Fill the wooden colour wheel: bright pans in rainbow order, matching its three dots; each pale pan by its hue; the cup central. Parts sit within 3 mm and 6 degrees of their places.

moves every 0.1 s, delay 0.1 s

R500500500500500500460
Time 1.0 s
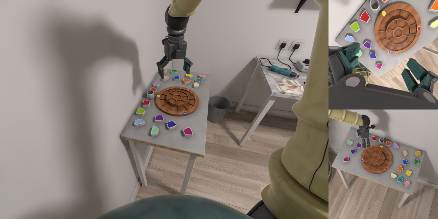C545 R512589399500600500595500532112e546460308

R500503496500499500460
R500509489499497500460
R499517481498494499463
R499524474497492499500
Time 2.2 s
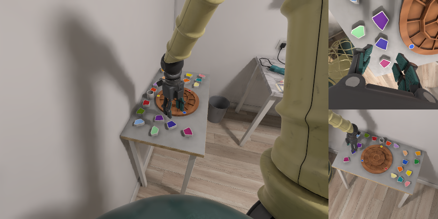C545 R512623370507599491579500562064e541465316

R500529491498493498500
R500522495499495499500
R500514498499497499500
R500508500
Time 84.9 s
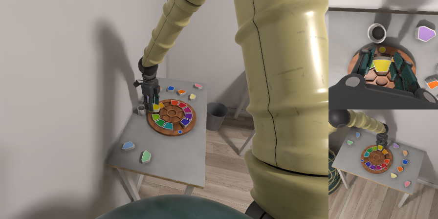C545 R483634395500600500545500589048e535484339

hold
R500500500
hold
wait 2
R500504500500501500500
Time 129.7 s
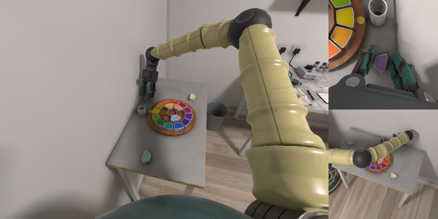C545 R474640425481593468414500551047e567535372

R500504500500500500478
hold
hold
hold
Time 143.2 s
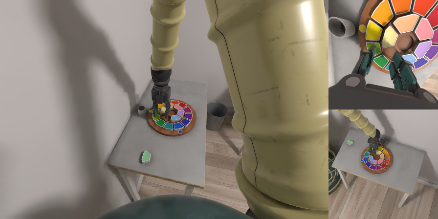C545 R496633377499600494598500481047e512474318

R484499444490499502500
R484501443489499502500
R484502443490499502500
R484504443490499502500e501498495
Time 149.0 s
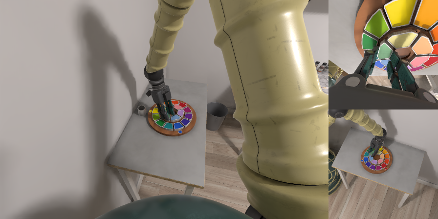C545 R505636378528593475567500574033e521482333

hold
hold
hold
R500500500500500500510
R500500500500500500508
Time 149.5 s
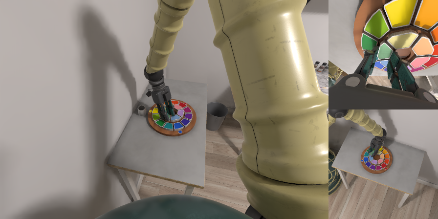C545 R505636378528593475567499574033e520483334

hold
hold
R500496500
R500488500
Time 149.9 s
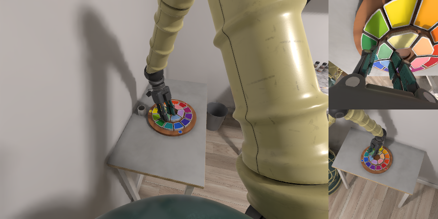C545 R505636378528593475567500574041e520483334

R495484502501500501500
R487488505502500503500
R476493510504501505515
R465496516507501507500
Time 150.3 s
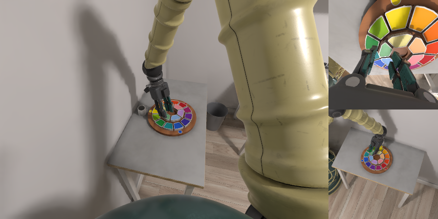C545 R501631380525594478567500574041e522480331

R456498519509500509500
R451500521510500511500
R452503521510501511500
R458503520509501510500
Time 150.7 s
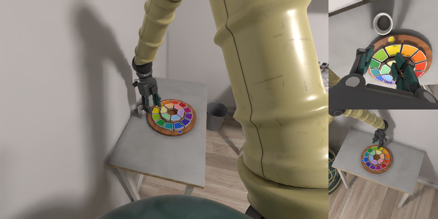C545 R482630388512599490568500574056e519481331

R466503515508500508500
R477503510506500506500
R487502505503500504500
R494501503
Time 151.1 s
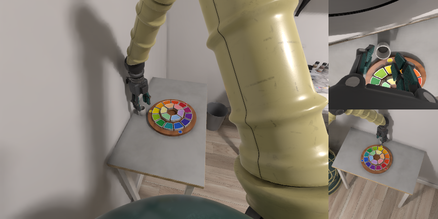C545 R469632394502600499568499573056e516483332

R498501501501500501500
R499500500
hold
hold
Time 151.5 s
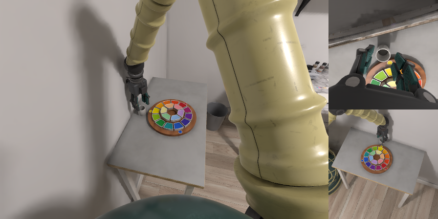C545 R468632394501600500568500573056e516483332

hold
R500507499
R500514499
R500518500
R500517500
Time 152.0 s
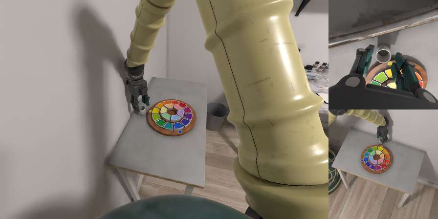C545 R468635394500600500568500573056e515485333

R500511499
R500504500
R500501500
R500500500500500500478
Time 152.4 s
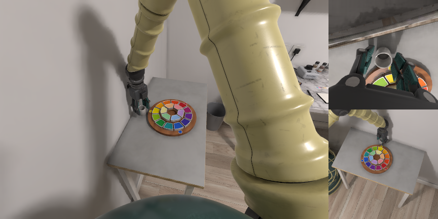C545 R468640394501600500568500573056e513487336

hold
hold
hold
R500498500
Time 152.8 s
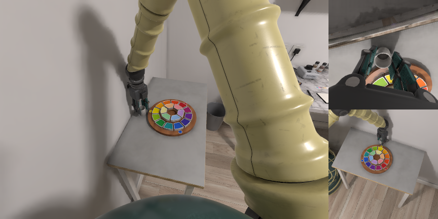C545 R468640394501600500568500573042e513488336

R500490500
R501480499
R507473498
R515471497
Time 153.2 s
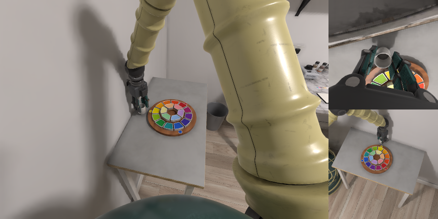C545 R469634394500600500568499573042e515485334

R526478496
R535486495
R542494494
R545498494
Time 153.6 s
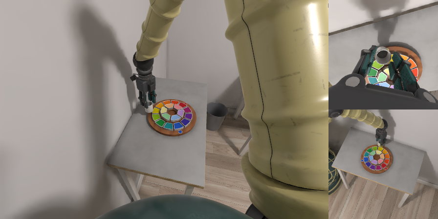C545 R481626393500600500568500573043e524477329

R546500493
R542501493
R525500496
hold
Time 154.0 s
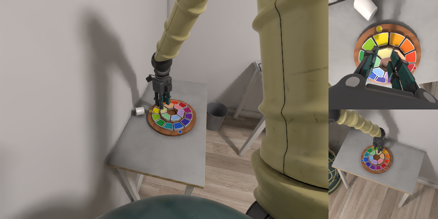C545 R499626390500600500568500573034e537473328

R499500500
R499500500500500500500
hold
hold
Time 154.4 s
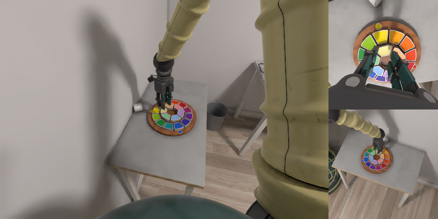C545 R500626390500600500568500573034e538473327

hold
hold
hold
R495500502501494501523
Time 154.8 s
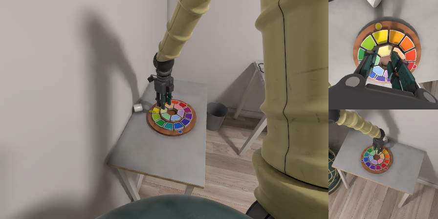C545 R500626390500600500568500573034e538473327

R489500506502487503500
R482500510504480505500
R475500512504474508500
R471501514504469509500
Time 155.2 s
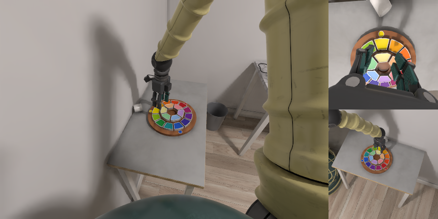C545 R494626393494600504550500587057e542475330

R470503516503467511500
R469506515502466511500
R469509515501466512500
R471513513500470511500
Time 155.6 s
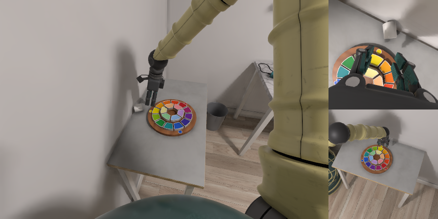C545 R481628399478598500502500600057e559486343

R477514511499475509500
R483511508499481507500
R489507505499488505500
R494503502499494503500
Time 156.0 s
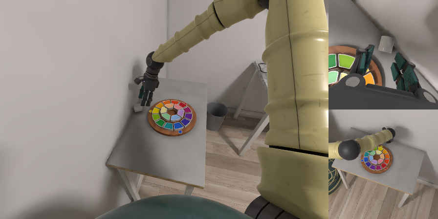C545 R472633404469594490468500595057e570505357

R497501500500498501500
hold
hold
R500500500
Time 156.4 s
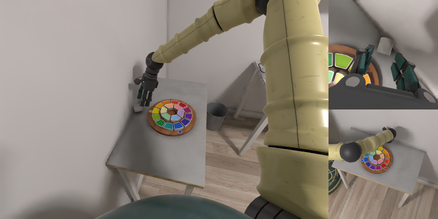C545 R471633404468594488465500594057e572508359

hold
hold
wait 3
R499500500
hold
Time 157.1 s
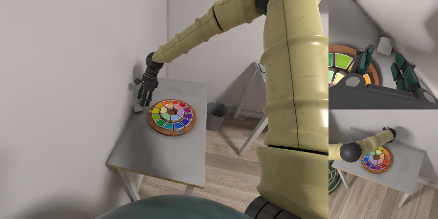C545 R471634404468594488465500594057e572508359

hold
hold
R496510497500501500497
R492520496500502500500
R491524496500503500500
